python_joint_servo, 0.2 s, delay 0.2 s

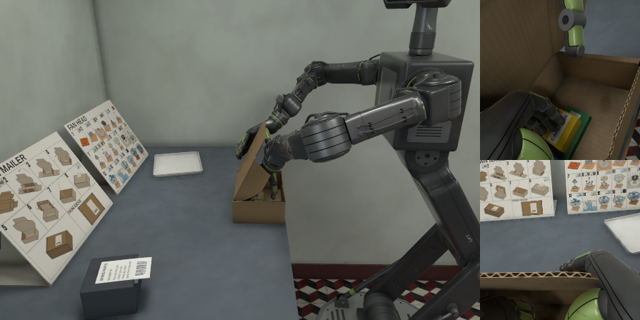R joints 81 47 -102 116 31 -42 122, 492 -57 158, 7 66 -75, 98 -17 -6, 96, tips 15 -12 123, 21 104 125, 5 104 126, -12 106 122, -28 103 103. L joints 80 33 -110 104 49 -38 62, 452 25 54, -13 -13 -98, -84 55 4, 50, tips 15 -14 124, 21 -79 125, 4 -79 125, -12 -82 122, -27 -81 109. Torso joints 455. Base. Camera 398 1140 605, 11 -93 -36, -99 -11 -2
right.servo_j([1.418, 0.827, -1.781, 2.030, 0.539, -0.735, 2.126])
right.gripper.move(0.096)
right.move_thumb(0.015, -0.012, 0.123)
right.move_index(0.021, 0.104, 0.125)
right.move_middle(0.005, 0.104, 0.126)
right.move_ring(-0.012, 0.106, 0.122)
right.move_little(-0.028, 0.103, 0.103)
left.servo_j([1.398, 0.580, -1.911, 1.813, 0.855, -0.666, 1.079])
left.gripper.move(0.050)
left.move_thumb(0.015, -0.014, 0.124)
left.move_index(0.021, -0.079, 0.125)
left.move_middle(0.004, -0.079, 0.125)
left.move_ring(-0.012, -0.082, 0.122)
left.move_little(-0.027, -0.081, 0.109)
torso.move(0.455)
base.move(0.000, 0.000, 0.000)

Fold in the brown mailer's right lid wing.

right.servo_j([1.331, 0.720, -1.729, 1.925, 0.388, -0.799, 2.211])
right.move_thumb(0.015, -0.013, 0.122)
right.move_index(0.021, 0.106, 0.125)
right.move_middle(0.004, 0.105, 0.126)
right.move_ring(-0.012, 0.107, 0.122)
right.move_little(-0.029, 0.105, 0.102)
left.servo_j([1.386, 0.562, -1.942, 1.767, 0.927, -0.645, 1.040])
left.gripper.move(0.060)
left.move_thumb(0.015, -0.015, 0.124)
left.move_index(0.021, -0.079, 0.126)
left.move_middle(0.003, -0.099, 0.128)
left.move_ring(-0.013, -0.077, 0.122)
base.move(0.000, 0.000, -0.001)
